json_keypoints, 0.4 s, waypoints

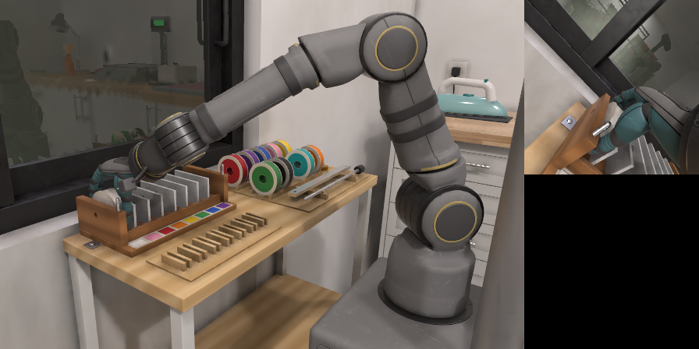R 533 257 46, 36 0 -93, 93 1 36, 72, tips 13 -3 105, 18 81 106, 3 81 105. Base. Camera -76 667 322, 55 -78 -30, -81 -58 2
{"arm": {"points": [490.3, 257.0, 157.9, 490.1, 256.9, 29.5, 575.8, 257.6, 62.0], "thumb": [12.7, -2.9, 104.6], "index": [17.8, 81.1, 105.6], "middle": [3.3, 81.5, 105.4]}, "base": [0.0, 0.0, 0.000]}

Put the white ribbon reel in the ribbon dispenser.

{"arm": {"points": [478.4, 251.0, 192.2, 475.0, 251.0, 62.5, 567.1, 251.8, 97.5], "thumb": [12.6, -6.2, 104.5], "index": [17.9, 85.2, 105.6], "middle": [3.3, 85.0, 105.5]}, "base": [-0.1, -0.1, 0.000]}
